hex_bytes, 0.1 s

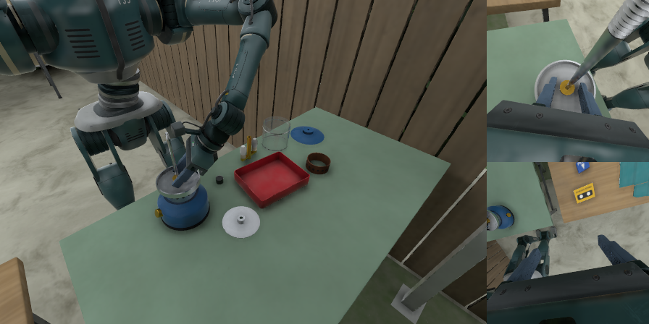R -552 116 230, 0 100 0, -76 0 -66, 110. L -170 428 447, -65 75 -12, -18 0 98, 42. Base. Camera 570, 0 65 76, 100 0 0

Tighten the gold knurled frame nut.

8008008008008008000008057FE8059A08036179DC800800800
